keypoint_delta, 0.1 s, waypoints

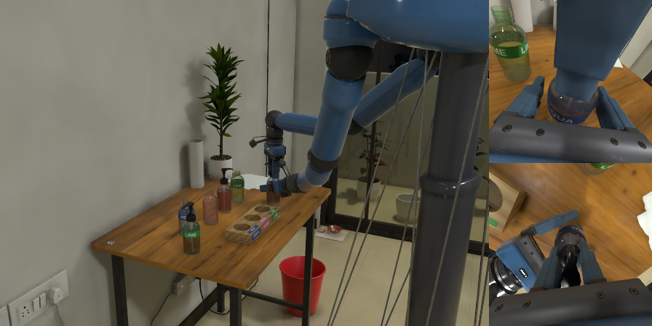R 121 624 1856, 0 100 1, -35 0 94, 30. L 115 685 1869, -47 37 80, 86 0 51, 78. Base. Camera 1500, 0 30 95, 100 -1 0

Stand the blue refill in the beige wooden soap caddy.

R500499501490500527511501472 L500499501498501499499500497 B500500500
